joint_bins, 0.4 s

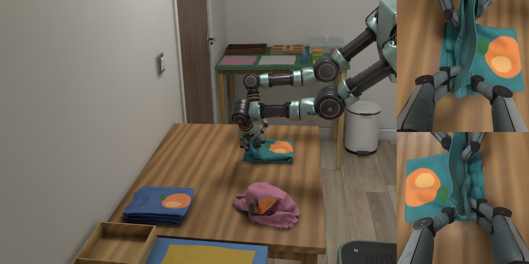R joints 44 -6 42 27 -92 6, 597 -61 57, -13 51 -85, 99 0 -15, 6, tips 0 -11 145, 12 12 146, -12 12 146. L joints 43 -7 43 26 -92 7, 596 53 57, -13 -51 -85, -99 -1 15, 4, tips 0 10 144, 12 -10 146, -12 -12 146. Torso joints 769. Base. Camera 402 1731 861, 22 -89 -39, -97 -22 -7

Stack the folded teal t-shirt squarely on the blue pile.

117 126 151 121 131 126 81 128 123 128 128 132 128 128 132 128 118 126 148 122 132 125 81 128 134 128 128 124 128 128 124 128 128 128 128 128
